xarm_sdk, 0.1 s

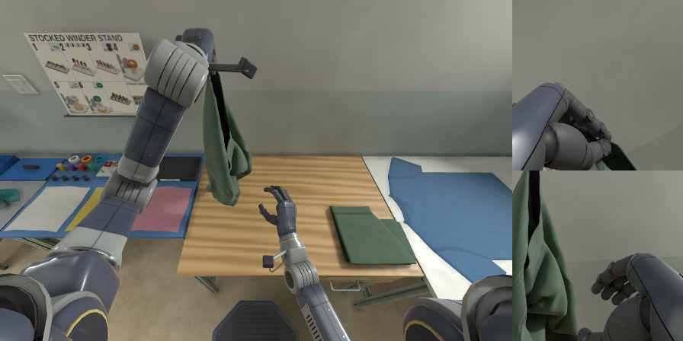R 433 -28 453, 76 56 -35, 59 -35 73, 44, tips 15 19 124, 21 77 125, 4 78 125, -12 78 121, -28 79 110. L 610 113 790, 70 5 -71, -71 -5 -70, 0, tips 15 -39 125, 21 -50 126, 3 -47 126, -13 -47 121, -28 -49 110. Base. Head 0 49. Camera 111 1 966, 66 0 -75, 0 -100 0
right.set_servo_cartesian([433.4, -28.0, 452.9, 115.5, -36.4, 110.5])
right.set_gripper_position(389)
right.move_thumb(15.4, 18.7, 124.0)
right.move_index(21.0, 77.1, 125.1)
right.move_middle(3.8, 78.2, 125.4)
right.move_ring(-12.3, 77.9, 121.4)
right.move_little(-27.9, 79.2, 109.6)
left.set_servo_cartesian([609.5, 112.9, 790.2, -135.3, 0.0, -86.1])
left.set_gripper_position(0)
left.move_thumb(15.0, -39.0, 124.8)
left.move_index(21.3, -50.1, 125.6)
left.move_middle(3.0, -47.1, 125.6)
left.move_ring(-12.8, -47.0, 121.4)
left.move_little(-27.6, -49.4, 109.5)
base.move(0.0, 0.0, 0.0)
head.move(0.1, 48.8)

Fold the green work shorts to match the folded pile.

right.set_servo_cartesian([446.0, -18.1, 493.8, 113.6, -43.7, 113.0])
right.set_gripper_position(390)
right.move_thumb(15.4, 17.1, 124.0)
right.move_index(21.0, 76.7, 126.0)
right.move_middle(3.8, 77.2, 124.9)
right.move_little(-27.9, 79.0, 109.6)
left.set_servo_cartesian([609.4, 112.6, 791.0, -135.3, 0.1, -86.1])
left.move_thumb(19.6, -75.1, 105.9)
left.move_index(18.8, -28.0, 114.6)
left.move_middle(5.3, -36.4, 119.1)
left.move_ring(-12.7, -47.3, 121.7)
head.move(0.0, 48.8)
